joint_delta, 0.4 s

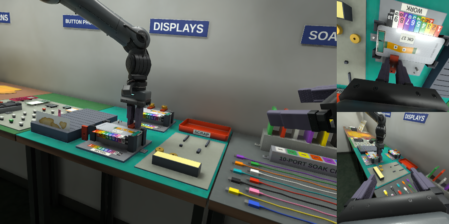R joints -66 48 -24 143 9 6 154, 173 -89 250, 69 68 -26, 72 -58 38, 94. L joints 58 58 -89 99 -66 -20 121, 398 333 73, 0 0 -100, 9 100 0, 21. Torso joints 592. Base. Camera -270 28 316, 93 26 -25, 29 -95 10

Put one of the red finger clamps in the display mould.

L498498499496504499492511
